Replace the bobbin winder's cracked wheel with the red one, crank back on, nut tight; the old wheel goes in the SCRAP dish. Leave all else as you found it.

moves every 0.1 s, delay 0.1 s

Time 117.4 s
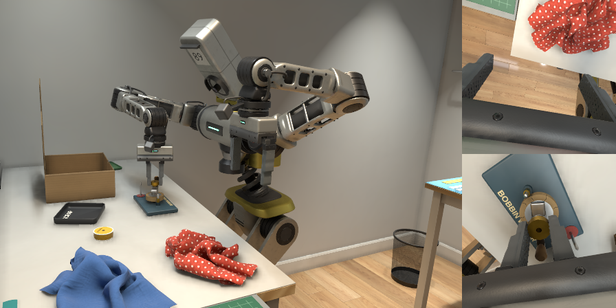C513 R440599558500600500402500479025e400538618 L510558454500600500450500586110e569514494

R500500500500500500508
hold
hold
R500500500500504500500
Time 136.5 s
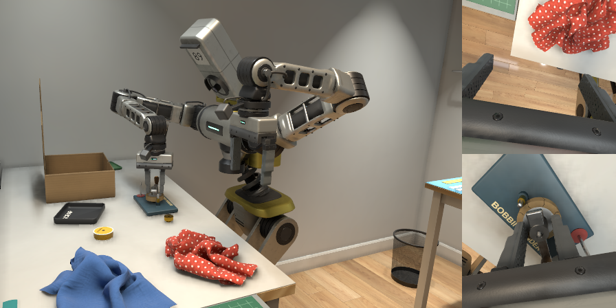C513 R440605558500600500400500495032e400540617 L510558454500600500450500586110e569514494

hold
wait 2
R500491500
R500480500e502487503
R499472499e503482504
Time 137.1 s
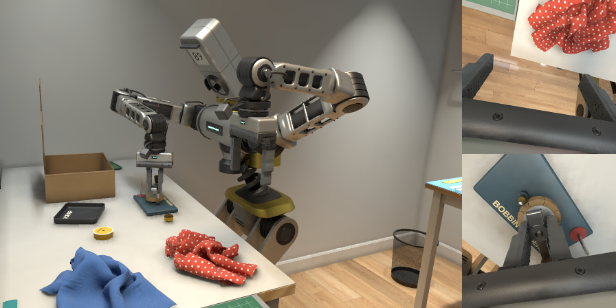C513 R440603558500600500400500495021e400540617 L510558454500600500450500586110e569514494

R497471495498500500500
R490484481492500500500
R482500467485500499500
R478513458481500499500
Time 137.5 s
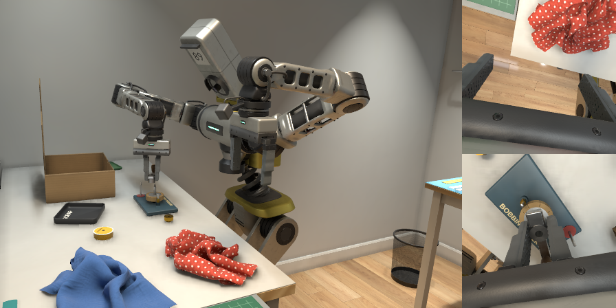C513 R437594552500600492400500495021e401535619 L510558454500600500450500586110e569514494

R476520455479500499500
R476524455479500499500
R477525459481500500500
R484526471486500500500
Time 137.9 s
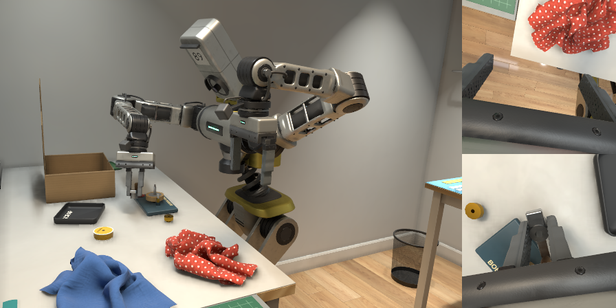C513 R428601536502594467400501495021e398545620 L510558454500600500450500586110e569514494

R492526484492500500500
R498522494
R500517498499500500510
R500509500500500500504
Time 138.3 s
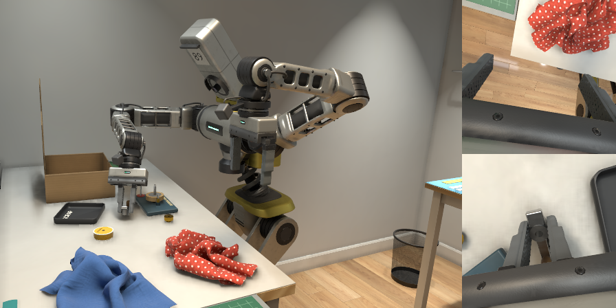C513 R424613527502589454400500495021e398554620 L510558454500600500450500586110e569514494

R500504501500500500500
hold
hold
hold
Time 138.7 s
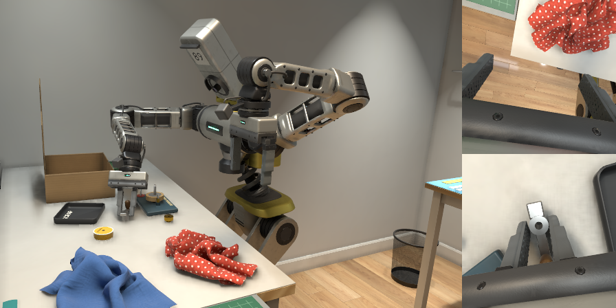C513 R424614528502589454400500495025e398556620 L510558454500600500450500586110e569514494

hold
hold
R500489500500500500515e500490500 Le500500500
R501478501500500500518
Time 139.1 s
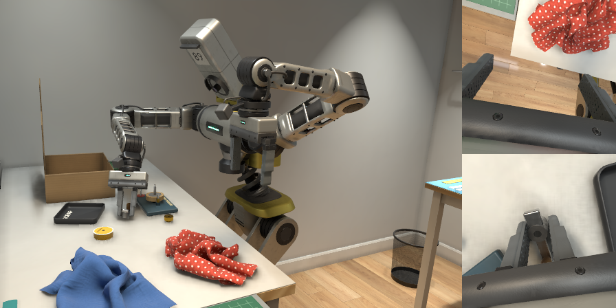C513 R424614528502589454400500495025e398556620 L510558454500600500450500586110e569514494

R503470505502500500500
R507468512506501500512
R515474528513502500500
R524483543520502500513
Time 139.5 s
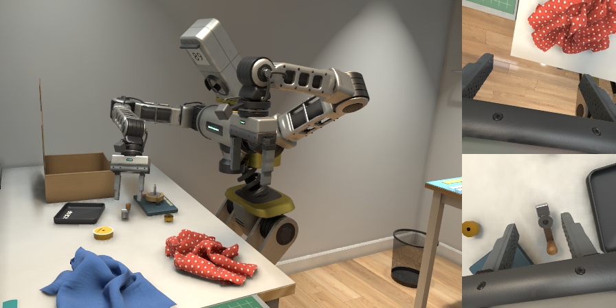C513 R426601531502592460400500496055e398548620 L510558454500600500450500586110e569514494

R528488551523502500500
R527490551523502500506
R522493541520502500500
R515495529514502500500
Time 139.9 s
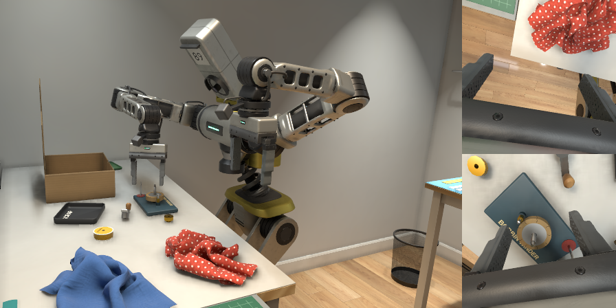C513 R437596552500600490400500499074e400538620 L510558454500600500450500586110e569514494

R508497515508501500500
R503499505503500500500
hold
hold
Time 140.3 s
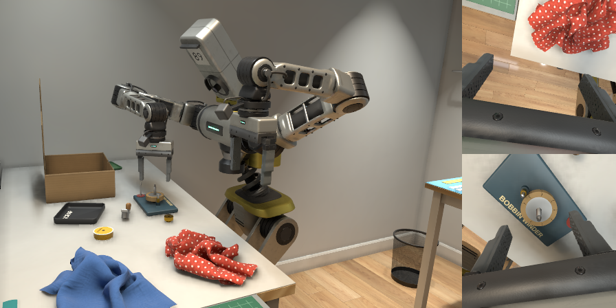C513 R440595558500600500400500500074e401535618 L510558454500600500450500586110e569514494

R500509500e500500500
R500518500
R500525500
R500527500
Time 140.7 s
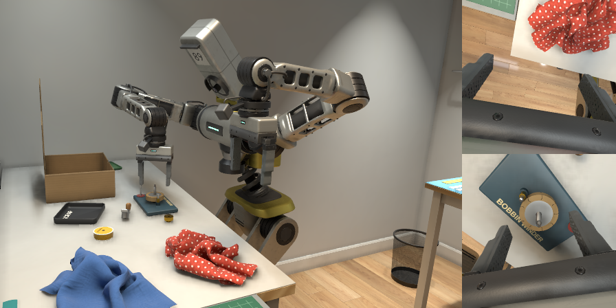C513 R440600558500600500400500500074e401536618 L510558454500600500450500586110e569514494

R500525500
R500520500
R500511500
hold
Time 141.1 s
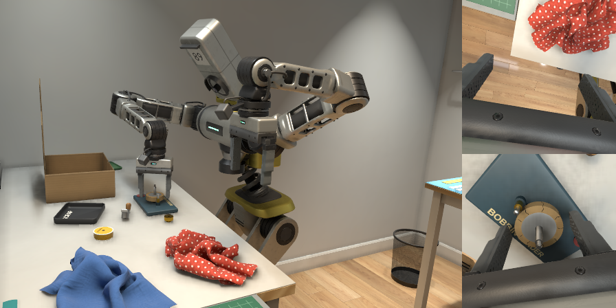C513 R440610558500600500400500500074e400542616 L510558454500600500450500586110e569514494

hold
R500500500500500500460
R500500500500500500460
R500500500500500500460
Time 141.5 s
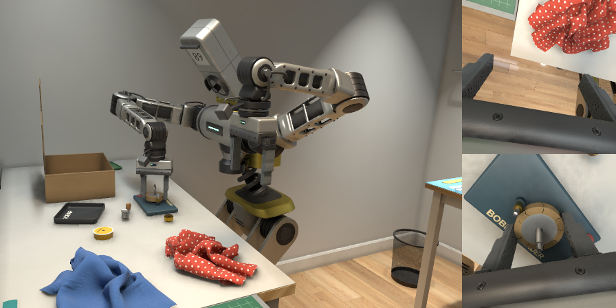C513 R440610558500600500400500500057e400542616 L510558454500600500450500586110e569514494

R500500500500500500490
R500500500500500500490
R500500500500500500490
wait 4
R500491500
R500481500
R500473500
R499469500
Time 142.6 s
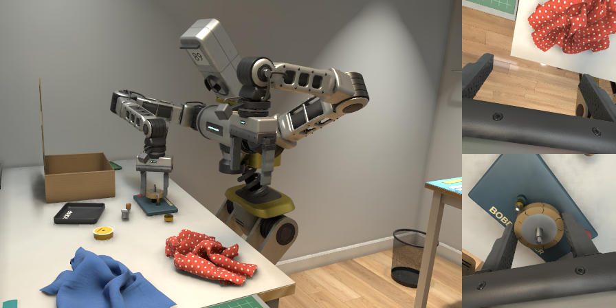C513 R440606558500600500400500500057e400540617 L510558454500600500450500586110e569514494

R497467498500502500500
R493469495500504500500
R481481486500511500500e503490499
R468495478500518500500e502497495
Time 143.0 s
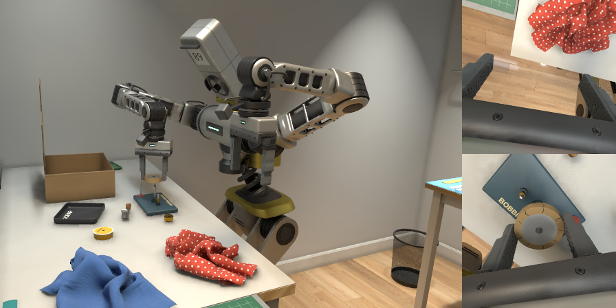C513 R439593557500600500400500503057e401534618 L510558454500600500450500586110e569514494

R461508473500522500500e501505491
R460515472500523500500e501509487
R460518472500523501500
R459518472499523501500
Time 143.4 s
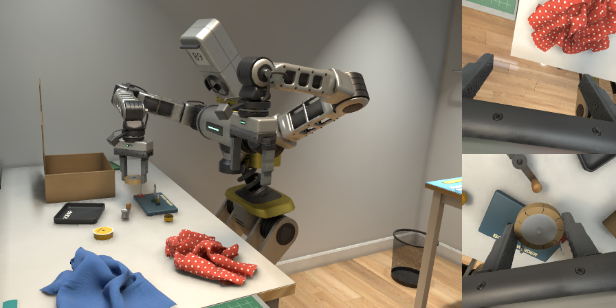C513 R424594546501600500405501533057e402535614 L510558454500600500450500586110e569514494

R459518471499523501500
R459517471499523501500
R460517471500522501500
R463516473500521500500
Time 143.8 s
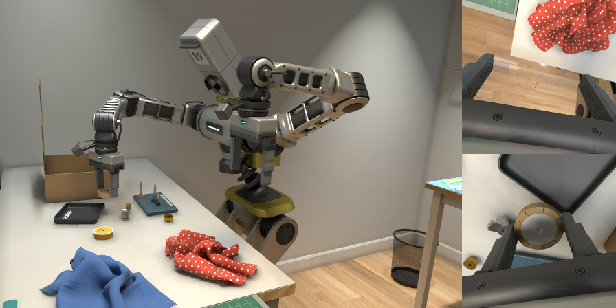C513 R408601535500600500419500559057e404541606 L510558454500600500450500586110e569514494

R471513479499517501500
R480509486499512501500
R489504492
hold
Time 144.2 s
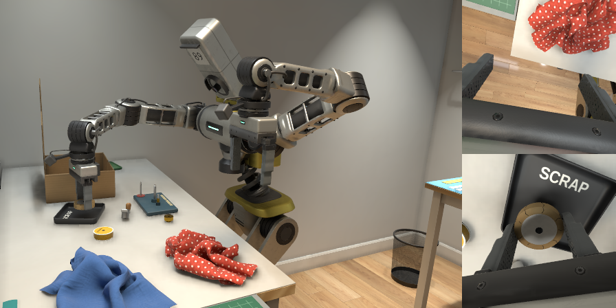C513 R393607525500600500440500580057e408547595 L510558454500600500450500586110e569514494

hold
R501500500500501500500
hold
R500500500500500500500
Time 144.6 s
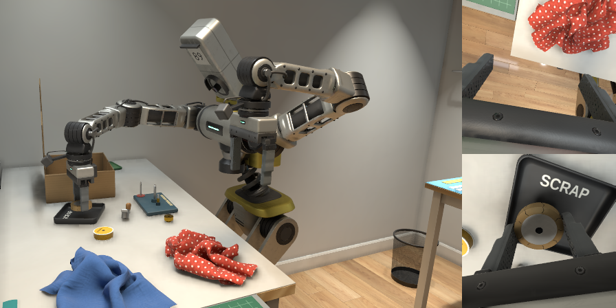C513 R393608524500600500442500581057e409547594 L510558454500600500450500586110e569514494

R500501501
R498503505
R495505510
R495510511
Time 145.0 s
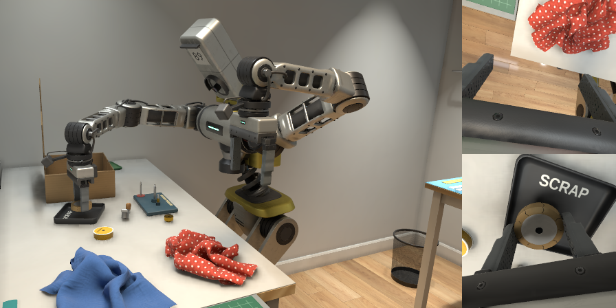C513 R392608525500600500442500581057e408547595 L510558454500600500450500586110e569514494

R496515509
R498516504
R499513501500500500515
R501508500
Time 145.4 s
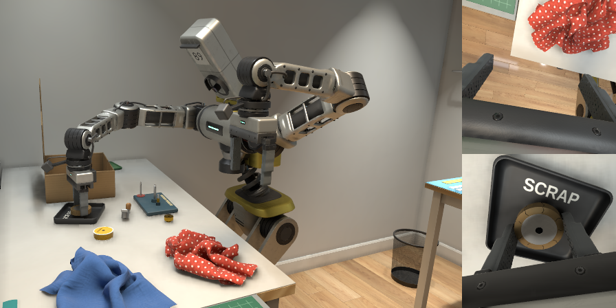C513 R390614528500600500442500581057e406550598 L510558454500600500450500586110e569514494

hold
hold
hold
hold
R500490500
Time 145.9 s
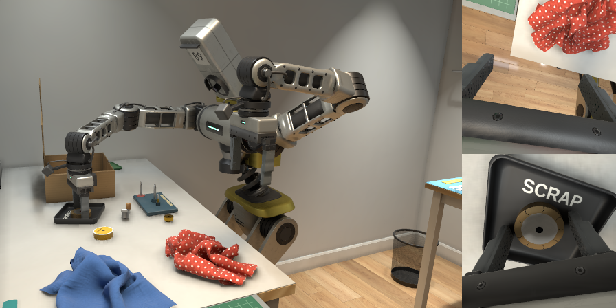C513 R391616528500600500442500581072e406551598 L510558454500600500450500586110e569514494

R499478500
R499469502
R499466505500501500500
R498464511500502500500
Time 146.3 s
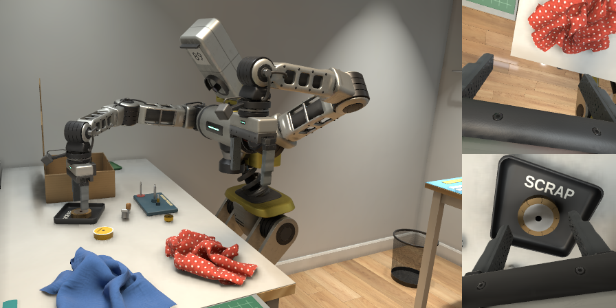C513 R390606529500600500442500581072e406547599 L510558454500600500450500586110e569514494

R496464518500504500500
R495468528500506500500e492477528
R493474537500508500500e490480538
R491483546500509500500
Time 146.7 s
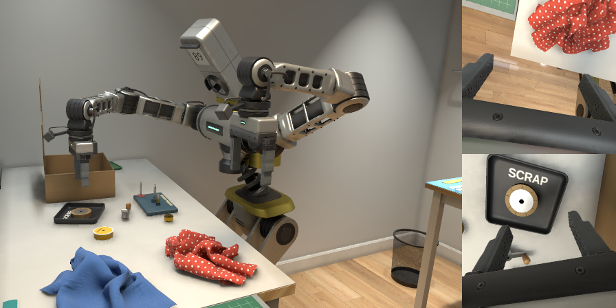C513 R389592538499600500447500585072e404538607 L510558454500600500450500586110e569514494

R489490551501510499500
R489495554501511499500
R489497555500511499500
R489498555500511500500
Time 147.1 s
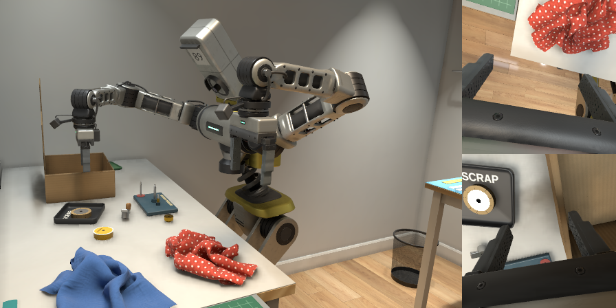C513 R384588560500600500461500592072e399535628 L510558454500600500450500586110e569514494

R489498555501511500500
R489498554501511500500e507500548
R489497555500511500500
R489497555500511499500
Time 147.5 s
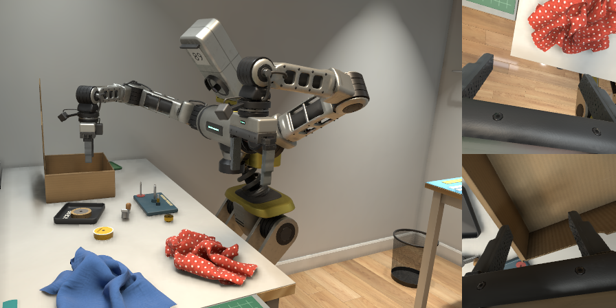C513 R379586584499600500477500597072e400535650 L510558454500600500450500586110e569514494

R489498555501511499500
R489498555501511500500
R488497555500511500500
R488497555500511500500
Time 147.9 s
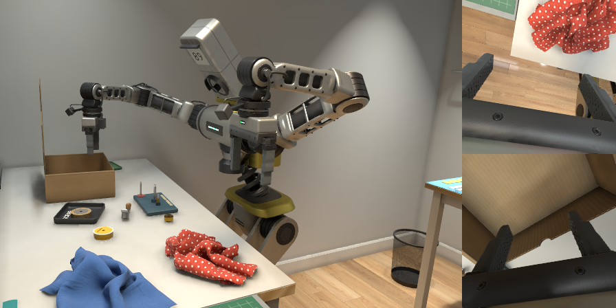C513 R375586605500600500491500600072e406539670 L510558454500600500450500586110e569514494

R489498554501511500500
R489497554501511500500
R489497555500511500500
R489499555500511500500
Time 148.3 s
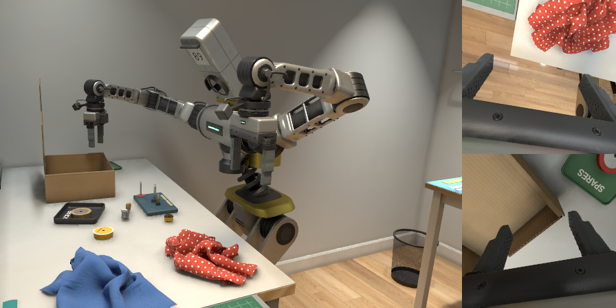C513 R369584631500600500510500600072e414544683 L510558454500600500450500586110e569514494

R488502554501511500500
R489510552501510500500
R491521548500509500500
R493534537500507500500
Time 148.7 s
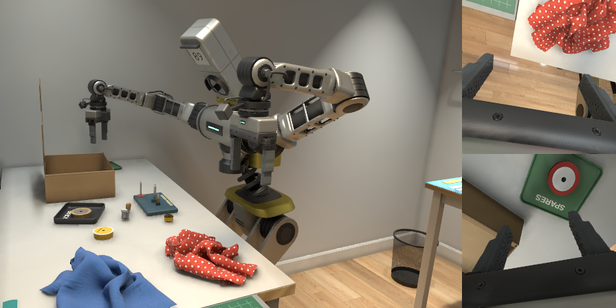C513 R364587654500600500525500597072e422549692 L510558454500600500450500586110e569514494

R495543524501505500500
R497539511501503500500
R499528503
R500515500
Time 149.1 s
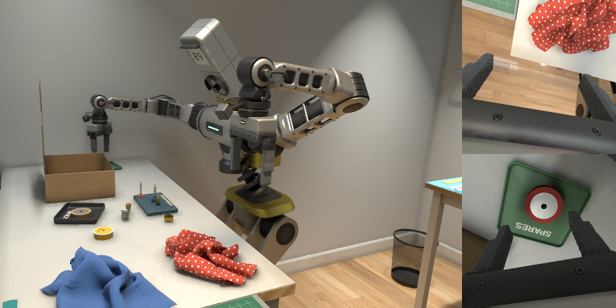C513 R362603663500600500531500595072e426553696 L510558454500600500450500586110e569514494

R500505500
hold
hold
hold
R499505503
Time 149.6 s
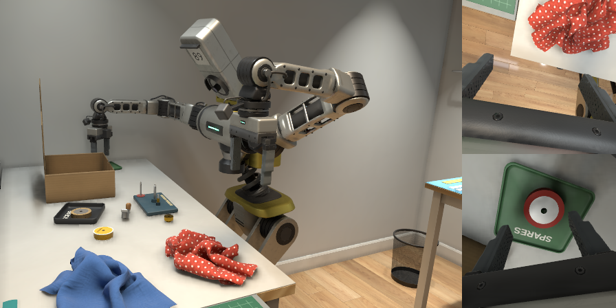C513 R362605663500600500531500595072e426553696 L510558454500600500450500586110e569514494

R499512506
R499517506
R499519505
R500518503
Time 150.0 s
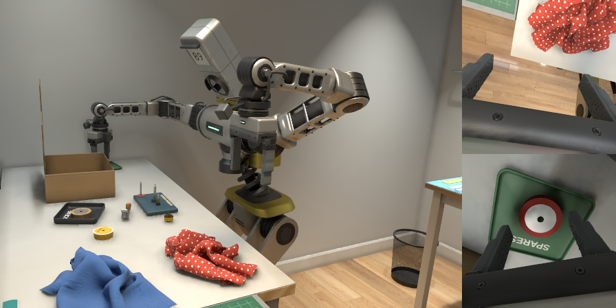C513 R362610665500600500531500595072e427554696 L510558454500600500450500586110e569514494

R500515501
R500508500
hold
hold
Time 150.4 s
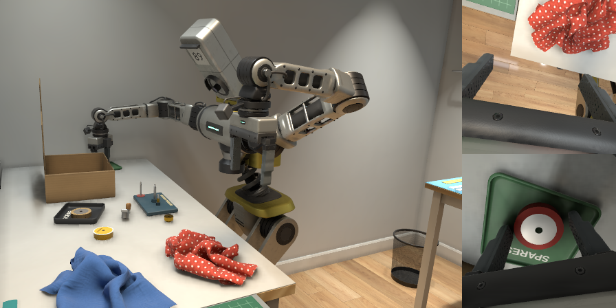C513 R362616666500600500531500595072e427554696 L510558454500600500450500586110e569514494

R500500500500500500460
R500500500500500500460
R500500500500500500460
R500500500500500500490
R500500500500500500490
R500500500500500500490
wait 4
R501490499
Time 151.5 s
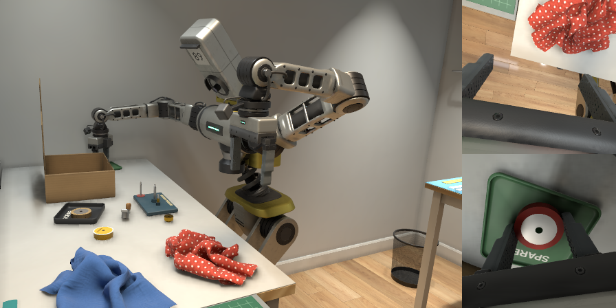C513 R362616666500600500531500595057e427554696 L510558454500600500450500586110e569514494

R502479497500501500500
R509471491500504500500
R518471483500507500500
R528479474500511500500
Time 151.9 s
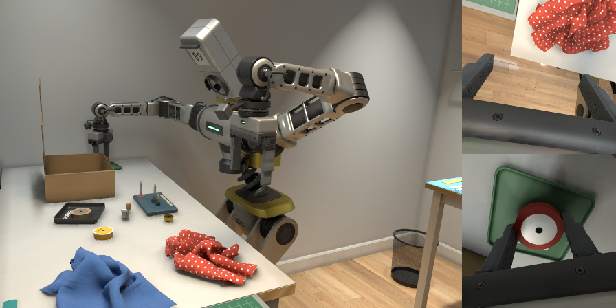C513 R363608664500600500534500594057e428554697 L510558454500600500450500586110e569514494

R535488467500514500500
R538493463500516500500
R540494462500516499500
R540494462499516499500
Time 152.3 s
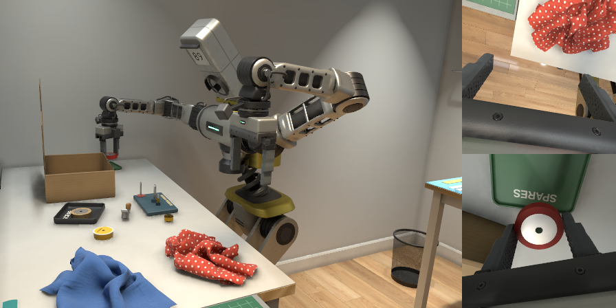C513 R375602653499600501548500587057e431554699 L510558454500600500450500586110e569514494

R539495461499516499500
R538495460499516499500
R538495459500516499500
R537494459500516500500
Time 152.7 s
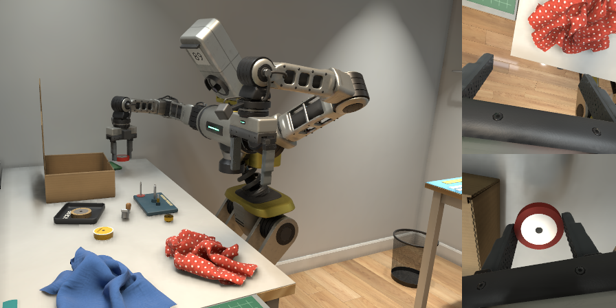C513 R394599635500600500570500571057e428553697 L510558454500600500450500586110e569514494

R535495458500516500500e474487477
R533495456499516499500e470482470
R531494454499517499500e467481462
R530494453500517499500e466480457
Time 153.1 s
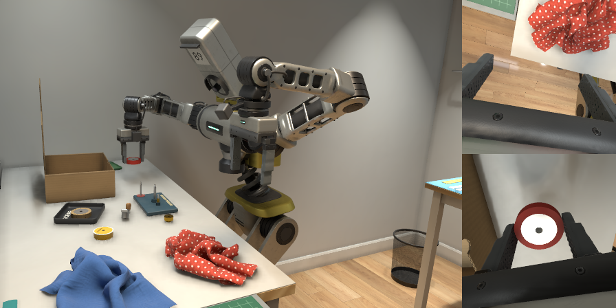C513 R407597619499600501583500556057e417548688 L510558454500600500450500586110e569514494

R528494452500516500500e468478449
R526494451499516500500e473478444
R524494451499517500500e478481441
R523494450499517500500e484481439
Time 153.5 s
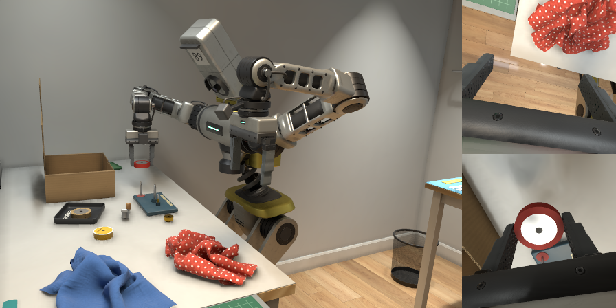C513 R421594597499600501595500532057e404539666 L510558454500600500450500586110e569514494

R523495449499516500500e490482438
R523494449499516499500
R522494450499516499500
R522498452500516500500
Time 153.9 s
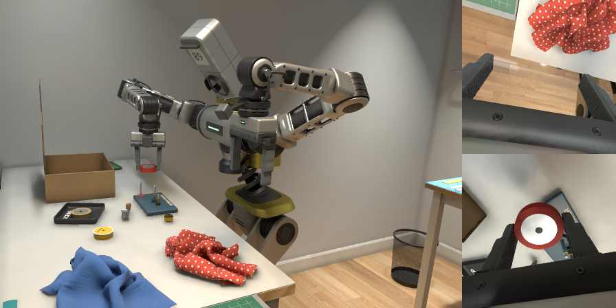C513 R432592576500600501600500508057e400531640 L510558454500600500450500586110e569514494

R520502457500514500500
R513510472499509500500
R505515488499504500500
R500511498
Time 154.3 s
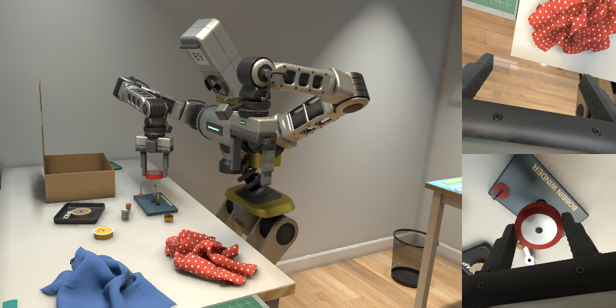C513 R440592559500600501599500490057e402529619 L510558454500600500450500586110e569514494

hold
hold
R500500500
hold
R500503500
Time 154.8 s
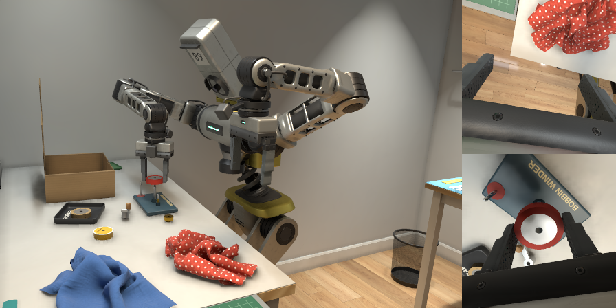C513 R440596558500600500599500488057e402531618 L510558454500600500450500586110e569514494

R500506501
R500508501
R500507500
R500507500
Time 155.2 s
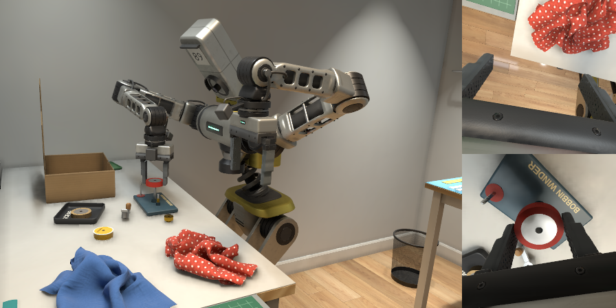C513 R440599558500600500599500488057e402532618 L510558454500600500450500586110e569514494

R500507500
hold
R500501500
hold
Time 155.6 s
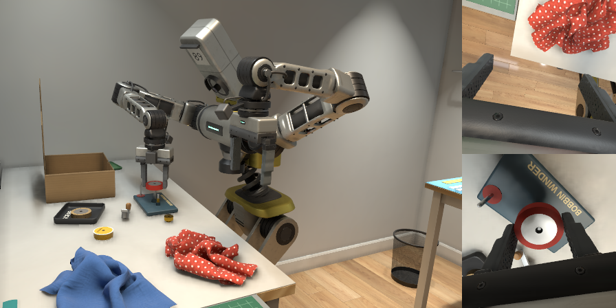C513 R440601558500600500599500488057e401533617 L510558454500600500450500586110e569514494

hold
R500506500e501499498
R500512500
R500515500
R500516500
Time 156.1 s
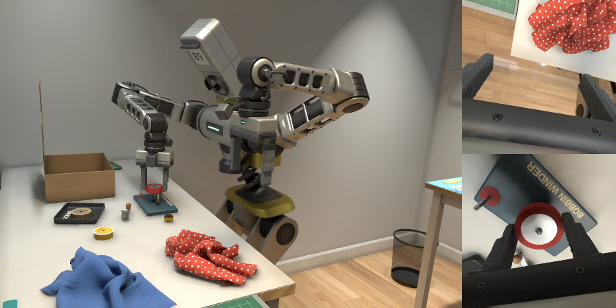C513 R440604558500600500599500488057e401534617 L510558454500600500450500586110e569514494

R500515500
R500513500500500500515
R500507500
hold
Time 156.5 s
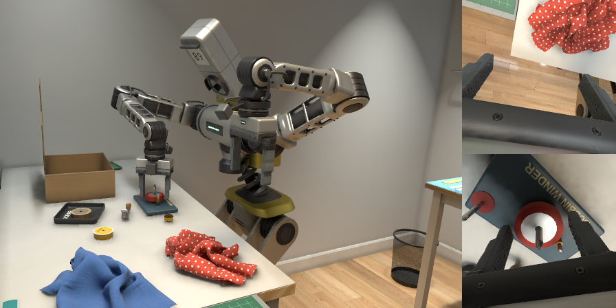C513 R440610558500600500599500488072e401537616 L510558454500600500450500586110e569514494

R500500500
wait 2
R500491500
R500480499500498500497
R501473495498489500500
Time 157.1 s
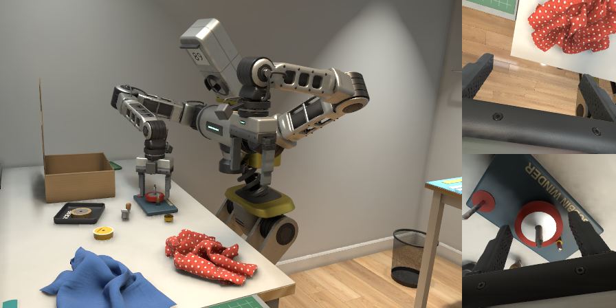C513 R440608558500600500599500488072e401537616 L510558454500600500450500586110e569514494

R501473490497478500500
R502481485495467501500
R502490481494459502495
R502497480494456503500
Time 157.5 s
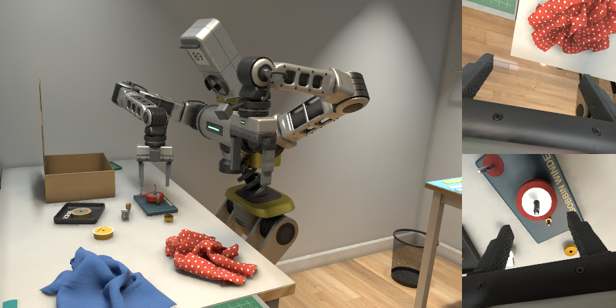C513 R441598553500600494597501525064e402533616 L510558454500600500450500586110e569514494

R502500480494456504497e501505492
R501502480493456505500
R499503481493455506496
R497504483494455507500
